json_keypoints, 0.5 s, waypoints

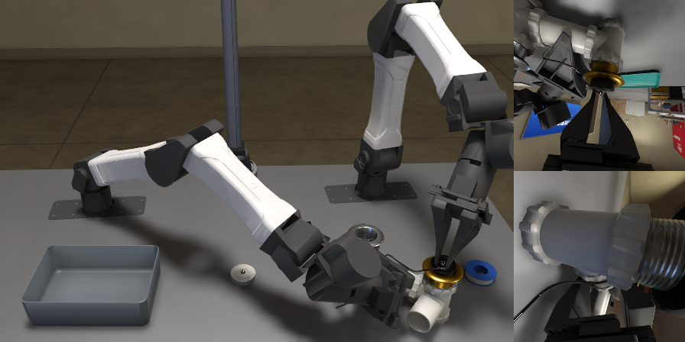R 373 255 35, -18 91 -37, -32 30 90, 39. L 427 297 123, 54 -47 -70, 65 76 -1, 14. Camera 1026 -55 677, -84 9 -53, 10 99 0
{"right": {"points": [395.5, 145.4, 79.9, 383.0, 245.8, 8.9, 364.0, 263.6, 62.0]}, "left": {"points": [363.0, 353.6, 207.3, 438.3, 310.3, 122.7, 416.2, 284.6, 123.1]}}

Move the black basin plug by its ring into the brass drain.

{"right": {"points": [395.4, 145.5, 80.0, 381.3, 247.3, 13.5, 365.6, 262.1, 57.6]}, "left": {"points": [361.9, 355.5, 201.8, 433.8, 308.6, 117.1, 418.3, 290.5, 117.3]}}
